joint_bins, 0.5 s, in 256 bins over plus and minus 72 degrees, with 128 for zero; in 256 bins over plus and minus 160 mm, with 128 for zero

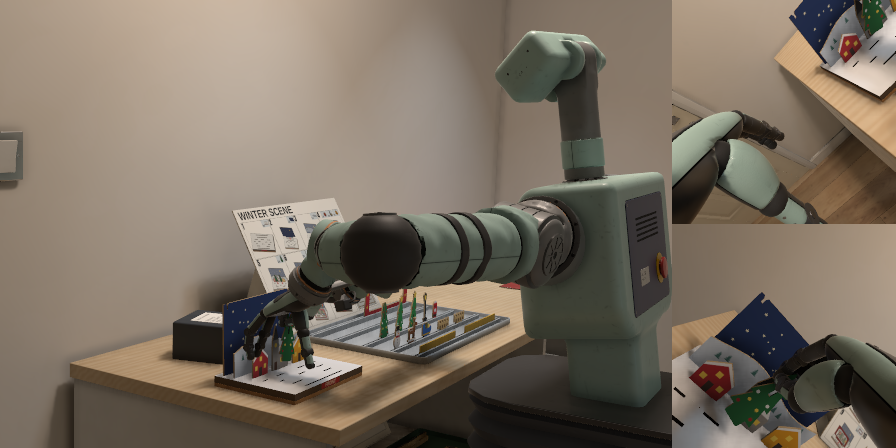R joints 80 16 -75 96 49 -117 133, 532 80 106, 42 -2 -91, 91 -2 42, 0, tips 18 53 96, 18 62 107, 4 61 105. L joints 19 94 -17 140 74 -75 87, 403 311 124, -1 0 -100, -100 0 1, 81, tips 13 10 103, 18 -89 104, 3 -90 105. Torso joints 214. Base. Camera -370 1470 508, 51 -85 -13, -86 -51 4

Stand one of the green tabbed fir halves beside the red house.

128 122 125 119 124 132 128 2 127 127 128 128 128 128 128 128 128 128 128 128 128 128 128 128 255 128 128 128 128 128 128 128 128 128 128 128 128 128
